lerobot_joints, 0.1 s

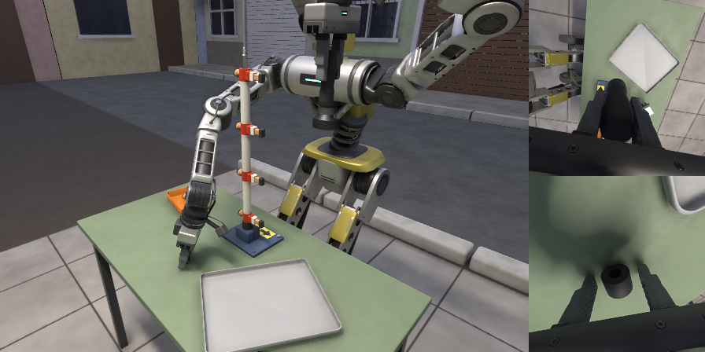R joints 72 -2 -120 41 -98 59 -79, 555 -78 637, 18 -19 -96, 73 68 0, 53. L joints 146 46 -110 100 -49 105 140, 356 214 1147, 0 0 -100, 100 -5 0, 31. Torso joints 337. Base. Camera 913 600 1224, -64 -65 -41, -71 70 1
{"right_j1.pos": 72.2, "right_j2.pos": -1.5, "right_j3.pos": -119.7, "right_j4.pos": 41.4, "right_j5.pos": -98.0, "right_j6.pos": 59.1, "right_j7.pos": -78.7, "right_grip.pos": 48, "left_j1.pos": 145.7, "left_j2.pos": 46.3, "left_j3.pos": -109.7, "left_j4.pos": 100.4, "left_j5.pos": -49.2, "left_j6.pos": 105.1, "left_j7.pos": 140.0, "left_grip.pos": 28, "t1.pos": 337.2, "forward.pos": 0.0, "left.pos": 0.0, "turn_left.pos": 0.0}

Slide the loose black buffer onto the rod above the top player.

{"right_j1.pos": 72.1, "right_j2.pos": -1.3, "right_j3.pos": -119.4, "right_j4.pos": 41.3, "right_j5.pos": -97.6, "right_j6.pos": 59.0, "right_j7.pos": -79.3, "right_grip.pos": 18, "left_j1.pos": 145.7, "left_j2.pos": 46.3, "left_j3.pos": -109.7, "left_j4.pos": 100.4, "left_j5.pos": -49.2, "left_j6.pos": 105.1, "left_j7.pos": 140.0, "left_grip.pos": 19, "t1.pos": 337.2, "forward.pos": 0.0, "left.pos": 0.0, "turn_left.pos": 0.0}
